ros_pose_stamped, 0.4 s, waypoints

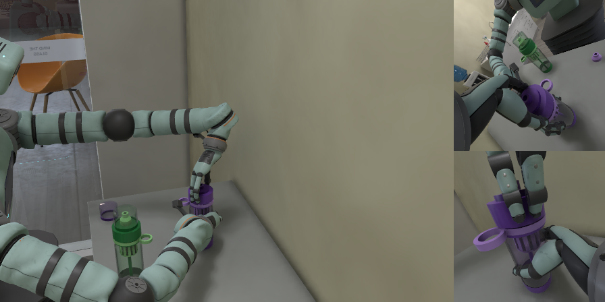R 572 28 877, -19 81 -55, 97 23 0, 50, tips 14 9 104, 21 70 105, 4 74 105. L 579 21 975, 0 0 -100, 67 74 0, 65, tips 16 -4 105, 18 -82 106, 3 -81 105. Base. Camera 302 -1028 1606, 28 86 -43, 95 -31 1
right_pose: {position: {x: 0.5716, y: 0.0282, z: 0.8768}, orientation: {x: -0.548, y: -0.690, z: -0.292, w: 0.371}}
right_gripper: {position: 0.0505}
right_thumb: {thumb_x: 0.0135, thumb_y: 0.0092, thumb_z: 0.1040}
right_index: {index_x: 0.0207, index_y: 0.0704, index_z: 0.1049}
right_middle: {middle_x: 0.0041, middle_y: 0.0742, middle_z: 0.1048}
left_pose: {position: {x: 0.5786, y: 0.0207, z: 0.9747}, orientation: {x: -0.358, y: -0.934, z: -0.001, w: 0.001}}
left_gripper: {position: 0.0651}
left_thumb: {thumb_x: 0.0156, thumb_y: -0.0038, thumb_z: 0.1047}
left_index: {index_x: 0.0184, index_y: -0.0824, index_z: 0.1060}
left_middle: {middle_x: 0.0032, middle_y: -0.0806, middle_z: 0.1052}
base: {forward: 0.0000, left: 0.0000, turn_left: 0.000}

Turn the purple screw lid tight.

right_pose: {position: {x: 0.5712, y: 0.0284, z: 0.8743}, orientation: {x: -0.547, y: -0.693, z: -0.294, w: 0.367}}
right_gripper: {position: 0.0358}
right_thumb: {thumb_x: 0.0156, thumb_y: 0.0584, thumb_z: 0.0840}
right_index: {index_x: 0.0178, index_y: 0.0390, index_z: 0.0978}
right_middle: {middle_x: 0.0041, middle_y: 0.0547, middle_z: 0.1011}
left_pose: {position: {x: 0.5792, y: 0.0196, z: 0.9744}, orientation: {x: -0.310, y: -0.951, z: -0.002, w: 0.002}}
left_gripper: {position: 0.0806}
left_thumb: {thumb_x: 0.0129, thumb_y: 0.0105, thumb_z: 0.1032}
left_index: {index_x: 0.0173, index_y: -0.0907, index_z: 0.1038}
left_middle: {middle_x: 0.0032, middle_y: -0.0896, middle_z: 0.1052}
base: {forward: 0.0002, left: 0.0000, turn_left: 0.000}
